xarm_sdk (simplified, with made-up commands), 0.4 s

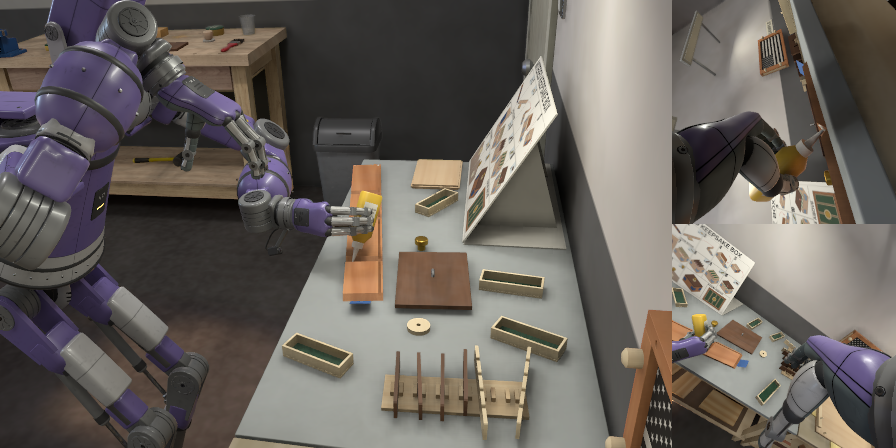R 416 -213 1159, 0 0 -100, 100 0 0, 96, tips 15 -12 123, 21 106 124, 4 106 125, -13 107 122. L 572 47 930, 90 40 -17, -44 84 -34, 28, tips 16 -22 125, 20 -65 125, 4 -67 125, -12 -66 121. Base. Camera 786 -1035 1507, -21 86 -46, 98 21 -6
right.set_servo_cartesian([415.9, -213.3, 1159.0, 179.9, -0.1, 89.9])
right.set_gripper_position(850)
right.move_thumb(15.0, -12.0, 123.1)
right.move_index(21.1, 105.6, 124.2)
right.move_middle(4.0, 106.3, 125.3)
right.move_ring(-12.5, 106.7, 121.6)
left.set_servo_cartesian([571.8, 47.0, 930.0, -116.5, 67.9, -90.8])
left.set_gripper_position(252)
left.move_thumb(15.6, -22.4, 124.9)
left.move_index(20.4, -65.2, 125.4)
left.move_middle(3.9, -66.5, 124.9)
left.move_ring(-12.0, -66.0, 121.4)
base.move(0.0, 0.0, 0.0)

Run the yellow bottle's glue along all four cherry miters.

right.set_servo_cartesian([415.9, -213.2, 1158.7, 179.9, -0.1, 90.0])
left.set_servo_cartesian([590.9, 50.2, 930.3, -116.8, 67.9, -91.1])
left.set_gripper_position(121)
left.move_thumb(16.1, -36.3, 121.9)
left.move_index(20.3, -55.8, 122.8)
left.move_middle(4.0, -65.3, 124.7)
left.move_ring(-11.9, -65.2, 121.1)
base.move(0.1, -0.1, 0.0)
